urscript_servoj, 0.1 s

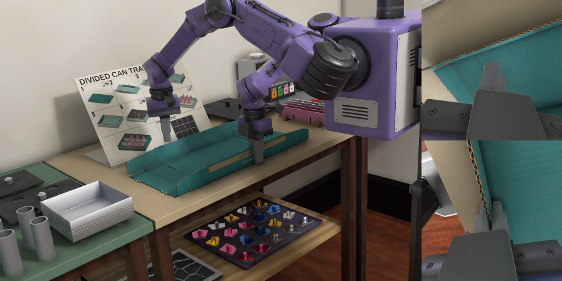R joints 95 -4 70 88 -60 -83 27, 389 114 816, 1 0 -100, 100 -7 1, 7. L joints 124 1 0 69 17 -64 -18, 620 252 883, 2 -1 -100, -57 -82 -1, 0. Torso joints 705. Base. Camera -491 1124 1335, 69 -65 -32, -71 -70 -9
servoj([1.6626, -0.0615, 1.2175, 1.5377, -1.0512, -1.4420, 0.4754]) # right
rq_move(237) # right
servoj([2.1629, 0.0193, 0.0042, 1.2011, 0.2898, -1.1090, -0.3185]) # left
rq_move(255) # left
set_torso([0.705])
set_base([0.000, 0.000, 0.0000])

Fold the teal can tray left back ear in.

servoj([1.6496, -0.0668, 1.2085, 1.5234, -1.0609, -1.4334, 0.4670]) # right
rq_move(245) # right
servoj([1.9871, 0.0729, -0.0627, 0.8846, 0.3898, -1.2796, -0.0564]) # left
rq_move(254) # left
set_base([0.000, 0.000, -0.0001])
